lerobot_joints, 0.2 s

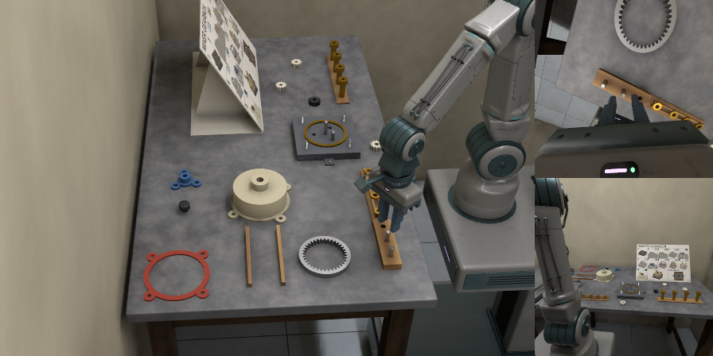R joints 0 0 35 128 -1 51 2, 340 190 78, 0 0 -100, 54 -84 0, 26. Torso joints 409. Base. Camera 657 1277 1161, -4 -75 -66, -100 5 0
{"j1.pos": 0.2, "j2.pos": 0.4, "j3.pos": 34.6, "j4.pos": 128.1, "j5.pos": -0.6, "j6.pos": 51.4, "j7.pos": 1.8, "grip.pos": 24, "t1.pos": 409.2, "forward.pos": 0.0, "left.pos": 0.0, "turn_left.pos": 0.0}

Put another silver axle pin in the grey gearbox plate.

{"j1.pos": -0.3, "j2.pos": 2.3, "j3.pos": 34.8, "j4.pos": 129.9, "j5.pos": -2.0, "j6.pos": 48.2, "j7.pos": 3.0, "grip.pos": 24, "t1.pos": 409.2, "forward.pos": 0.0, "left.pos": 0.0, "turn_left.pos": 0.0}
